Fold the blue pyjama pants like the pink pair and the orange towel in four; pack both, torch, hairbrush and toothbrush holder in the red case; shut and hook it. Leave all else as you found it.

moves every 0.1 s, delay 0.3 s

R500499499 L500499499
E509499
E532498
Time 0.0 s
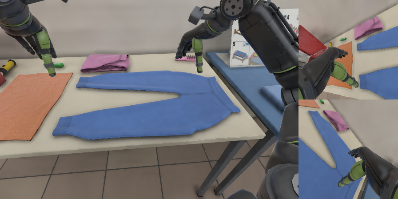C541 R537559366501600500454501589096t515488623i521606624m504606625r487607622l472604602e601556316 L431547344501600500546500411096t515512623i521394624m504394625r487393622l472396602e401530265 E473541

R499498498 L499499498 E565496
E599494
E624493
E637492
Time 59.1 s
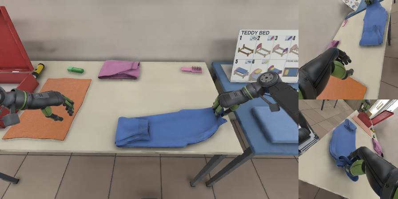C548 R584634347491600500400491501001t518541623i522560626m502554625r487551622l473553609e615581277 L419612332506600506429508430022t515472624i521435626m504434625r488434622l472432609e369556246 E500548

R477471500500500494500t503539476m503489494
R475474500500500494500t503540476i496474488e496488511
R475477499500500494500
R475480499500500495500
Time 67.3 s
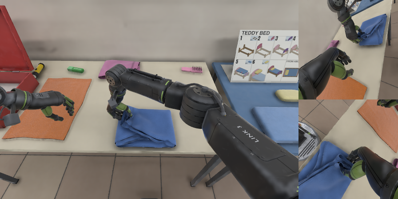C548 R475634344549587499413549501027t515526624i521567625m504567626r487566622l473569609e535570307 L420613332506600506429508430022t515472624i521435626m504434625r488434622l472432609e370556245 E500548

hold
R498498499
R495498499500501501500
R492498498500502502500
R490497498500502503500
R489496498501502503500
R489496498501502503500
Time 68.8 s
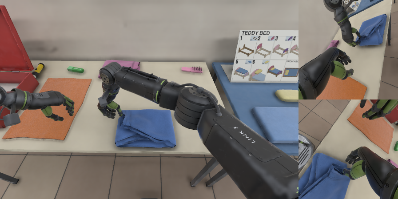C548 R465630344539592496409539509025t515527624i521567625m504566625r487566622l473569609e532569306 L420613332506600506429508430022t515472624i521435626m504434625r488434622l472432609e370556245 E500548

hold
hold
hold
R502499498
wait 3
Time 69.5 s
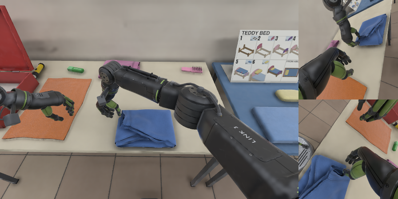C548 R464629344538593495408538510025t515527624i521567625m504566625r487566622l473569609e531569306 L420613332506600506429508430022t515472624i521435626m504434625r488434622l472432609e370556245 E500548

R501497499500501501500t500498500i500502500m500502500r500503500l500502500 Lt500501500i500499500r500499500l500499500
R501488499501503502500t500494500i500506500m500506500r500506500l500506500e507492503 L502497501500498500500t500507500i500493500m500493500r500493500l500493500
R502477498501506504500e514485508 L503494504500496500500
R503468498502509507500e522484510 L506492507500495501500m500495500
R504465498502512509500t500499500 L509491509499493501500
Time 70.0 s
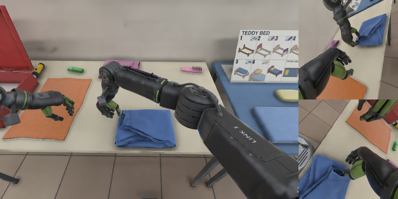C548 R464629344538593495408538510025t515527624i521567625m504566625r487567622l473569609e532569306 L420613332506600506429508430022t515472624i521435626m504434625r488434622l472432609e370556245 E500548

R509471498502514508500 L511491509499492501500
R515479499502516506500 L512491509500492501500
R524483500503516505500 L515491508500493501500
R533485500503516505500 L518492508499493501500
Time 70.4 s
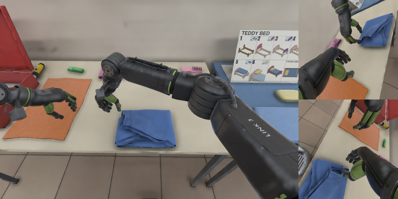C548 R464620344530595494407530521036t515521624i521572625m504572625r487572622l473575609e542563310 L421611334505600506433508426035t515478624i521428626m504428626r488427622l472425609e370557248 E500548

R541488500502516505500 L521492508499492501500
R544490500502516505500 L523493507500492501500
R545492500502515504500 L524494507500492501500
R545493501502515504500 L524496507499492500500
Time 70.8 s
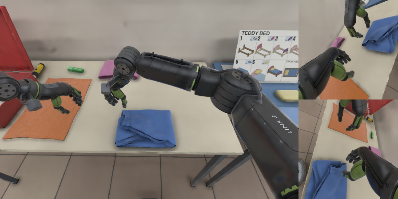C548 R471611344519598493412520543036t515521624i521572625m504572625r487572622l473575609e558562312 L426608339504600505442506419036t515479624i521428626m504428626r488427622l472425609e372560254 E500548

R543495501503516504500 L524497507499493500500
R540496501503516503500 L524498507499493501500
R538497502502516502500 L524498506499493501500
R538497503502516501500 L525498506500494500500
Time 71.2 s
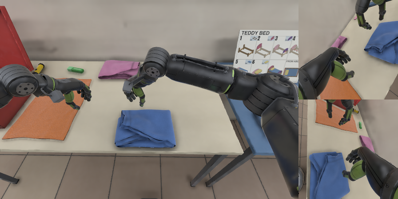C548 R492607344509599493425511566036t515521624i521572625m504572625r487572622l473575609e579563309 L437605343502600504454504411036t515479624i521428626m504428626r488427622l472425609e375563262 E500548

R538497503502516501500 L527499506500494500500
R538497504502516501500 L528499506499494501500
R538498505502517501500 L529499507499493501500
R538499505502516501500 L529499506499493501500e521504526
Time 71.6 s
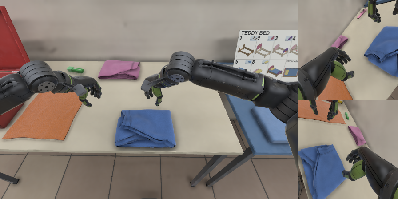C548 R506606345504600495441506581036t515521624i521572625m504572625r487572622l473575609e593564303 L445605346501600502462503408036t515479624i521428626m504428626r488427622l472425609e380567272 E500548

R535499505502514501500 L527499505500495500500
R530498504501513500500e516495489 L523498504500496500500
R522498503501510500500e511496492 L518498503500496500500
R515499502501507500500 L512499501500497500500
